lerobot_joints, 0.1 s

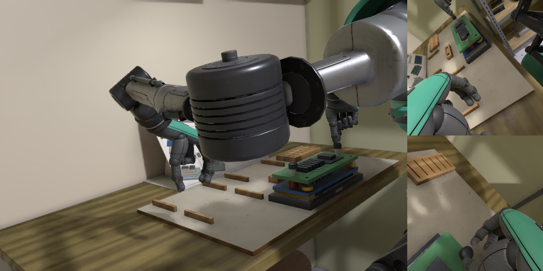R joints 112 50 -114 131 73 -108 156, 375 -221 933, 1 0 -100, 24 -97 1, 10, tips 15 29 124, 16 65 126, 6 43 74, -10 40 66, -22 39 59. L joints 45 79 -38 104 117 -81 -72, 407 312 950, 0 0 -100, 0 100 0, 48, tips 15 -15 124, 23 -78 125, 7 -78 126, -10 -40 66, -21 -39 59. Torso joints 256. Base. Camera -152 800 1178, 71 -67 -18, -70 -71 -9
{"right_j1.pos": 111.5, "right_j2.pos": 49.7, "right_j3.pos": -114.4, "right_j4.pos": 131.3, "right_j5.pos": 73.3, "right_j6.pos": -108.1, "right_j7.pos": 155.5, "right_grip.pos": 11, "right_thumb_x.pos": 15.2, "right_thumb_y.pos": 28.7, "right_thumb_z.pos": 124.0, "right_index_x.pos": 15.6, "right_index_y.pos": 64.7, "right_index_z.pos": 125.5, "right_middle_x.pos": 6.3, "right_middle_y.pos": 43.1, "right_middle_z.pos": 74.1, "right_ring_x.pos": -9.9, "right_ring_y.pos": 40.3, "right_ring_z.pos": 65.7, "right_little_x.pos": -21.7, "right_little_y.pos": 39.3, "right_little_z.pos": 59.1, "left_j1.pos": 45.2, "left_j2.pos": 79.0, "left_j3.pos": -38.3, "left_j4.pos": 103.9, "left_j5.pos": 116.9, "left_j6.pos": -80.7, "left_j7.pos": -71.6, "left_grip.pos": 50, "left_thumb_x.pos": 14.9, "left_thumb_y.pos": -15.2, "left_thumb_z.pos": 124.3, "left_index_x.pos": 23.5, "left_index_y.pos": -78.1, "left_index_z.pos": 125.4, "left_middle_x.pos": 6.8, "left_middle_y.pos": -78.4, "left_middle_z.pos": 125.6, "left_ring_x.pos": -9.7, "left_ring_y.pos": -40.1, "left_ring_z.pos": 66.2, "left_little_x.pos": -21.4, "left_little_y.pos": -39.4, "left_little_z.pos": 59.3, "t1.pos": 256.2, "forward.pos": 0.0, "left.pos": 0.0, "turn_left.pos": 0.0}

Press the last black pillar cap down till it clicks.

{"right_j1.pos": 111.9, "right_j2.pos": 50.1, "right_j3.pos": -113.9, "right_j4.pos": 131.2, "right_j5.pos": 74.0, "right_j6.pos": -108.2, "right_j7.pos": 154.6, "right_grip.pos": 6, "right_thumb_x.pos": 15.2, "right_thumb_y.pos": 31.6, "right_thumb_z.pos": 124.0, "right_index_x.pos": 15.6, "right_index_y.pos": 59.8, "right_index_z.pos": 125.5, "right_middle_x.pos": 6.3, "right_middle_y.pos": 43.2, "right_middle_z.pos": 74.4, "right_ring_x.pos": -10.0, "right_ring_y.pos": 40.4, "right_ring_z.pos": 66.2, "right_little_x.pos": -21.5, "right_little_y.pos": 39.3, "right_little_z.pos": 59.5, "left_j1.pos": 45.2, "left_j2.pos": 79.0, "left_j3.pos": -38.3, "left_j4.pos": 103.9, "left_j5.pos": 116.9, "left_j6.pos": -80.7, "left_j7.pos": -71.6, "left_grip.pos": 50, "left_thumb_x.pos": 14.8, "left_thumb_y.pos": -15.5, "left_thumb_z.pos": 124.3, "left_index_x.pos": 23.5, "left_index_y.pos": -78.5, "left_index_z.pos": 125.4, "left_middle_x.pos": 6.8, "left_middle_y.pos": -78.6, "left_middle_z.pos": 125.4, "left_ring_x.pos": -9.8, "left_ring_y.pos": -40.3, "left_ring_z.pos": 65.6, "left_little_x.pos": -21.6, "left_little_y.pos": -39.5, "left_little_z.pos": 59.4, "t1.pos": 256.2, "forward.pos": 0.1, "left.pos": 0.0, "turn_left.pos": 0.0}
